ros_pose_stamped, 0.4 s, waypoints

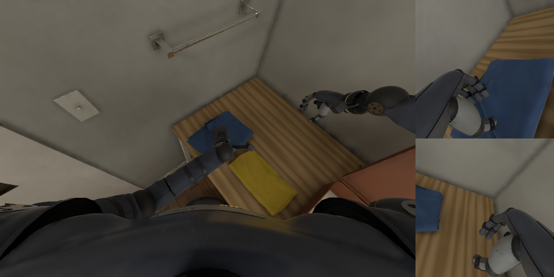R 469 -385 1099, 2 8 -100, 97 22 3, 36, tips 15 21 124, 23 72 125, 6 72 125, -10 40 66, -21 39 59. L 456 -78 906, 17 -7 -98, -98 -4 -17, 37, tips 15 -21 124, 21 -73 125, 4 -73 125, -13 -73 122, -28 -75 109. Base. Head 0 63. Camera 113 0 1588, 45 0 -89, 0 -100 0
right_pose: {position: {x: 0.4692, y: -0.3849, z: 1.0993}, orientation: {x: -0.622, y: -0.782, z: -0.037, w: 0.019}}
right_gripper: {position: 0.0360}
right_thumb: {thumb_x: 0.0151, thumb_y: 0.0213, thumb_z: 0.1241}
right_index: {index_x: 0.0233, index_y: 0.0721, index_z: 0.1251}
right_middle: {middle_x: 0.0063, middle_y: 0.0724, middle_z: 0.1252}
right_ring: {ring_x: -0.0097, ring_y: 0.0403, ring_z: 0.0658}
right_little: {little_x: -0.0213, little_y: 0.0393, little_z: 0.0595}
left_pose: {position: {x: 0.4562, y: -0.0784, z: 0.9057}, orientation: {x: -0.717, y: 0.691, z: -0.087, w: 0.035}}
left_gripper: {position: 0.0370}
left_thumb: {thumb_x: 0.0147, thumb_y: -0.0206, thumb_z: 0.1245}
left_index: {index_x: 0.0210, index_y: -0.0726, index_z: 0.1255}
left_middle: {middle_x: 0.0039, middle_y: -0.0727, middle_z: 0.1253}
left_ring: {ring_x: -0.0128, ring_y: -0.0734, ring_z: 0.1216}
left_little: {little_x: -0.0277, little_y: -0.0754, little_z: 0.1094}
base: {forward: 0.0000, left: 0.0000, turn_left: 0.000}
head: {pan: -0.001, tilt: 1.099}

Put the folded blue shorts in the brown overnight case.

right_pose: {position: {x: 0.5050, y: -0.2874, z: 0.9829}, orientation: {x: -0.461, y: -0.885, z: -0.063, w: 0.029}}
right_gripper: {position: 0.0365}
right_thumb: {thumb_x: 0.0152, thumb_y: 0.0209, thumb_z: 0.1242}
right_index: {index_x: 0.0233, index_y: 0.0731, index_z: 0.1251}
right_middle: {middle_x: 0.0063, middle_y: 0.0730, middle_z: 0.1251}
right_ring: {ring_x: -0.0098, ring_y: 0.0402, ring_z: 0.0656}
right_little: {little_x: -0.0210, little_y: 0.0391, little_z: 0.0595}
left_pose: {position: {x: 0.4327, y: -0.0843, z: 0.9029}, orientation: {x: -0.818, y: 0.569, z: -0.077, w: 0.029}}
left_gripper: {position: 0.0382}
left_thumb: {thumb_x: 0.0149, thumb_y: -0.0208, thumb_z: 0.1245}
left_index: {index_x: 0.0210, index_y: -0.0731, index_z: 0.1255}
left_middle: {middle_x: 0.0039, middle_y: -0.0732, middle_z: 0.1252}
left_ring: {ring_x: -0.0128, ring_y: -0.0735, ring_z: 0.1216}
left_little: {little_x: -0.0276, little_y: -0.0747, little_z: 0.1094}
